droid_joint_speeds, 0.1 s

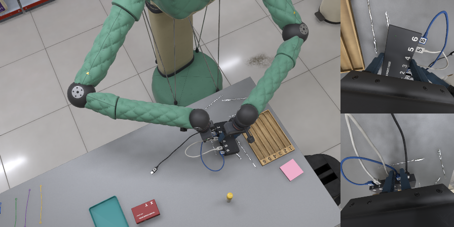R joints 50 65 -64 114 -105 75 153, 676 -351 81, 8 19 -98, -95 31 -1, 16. L joints 60 5 -74 81 -110 80 53, 736 -281 63, -9 -33 -94, -28 -90 34, 70. Torso joints 836. Camera 1145 -765 1692, -37 19 -91, 57 82 -6

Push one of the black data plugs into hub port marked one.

[-0.04, -0.01, 0.00, -0.01, -0.04, -0.08, -0.06, 0.86, 0.00, 0.00, 0.00, 0.00, 0.00, 0.00, 0.00, 0.46, 0.000]
